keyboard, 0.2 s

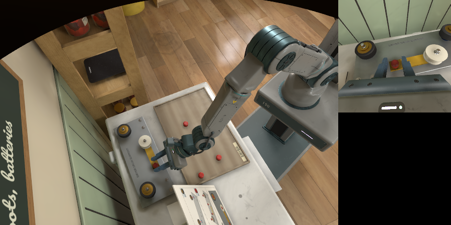R -117 871 278, -79 57 -22, -27 0 96, 35. Base. Camera 919, -7 86 50, 100 8 0

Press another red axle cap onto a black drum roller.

> d8 r12 w7
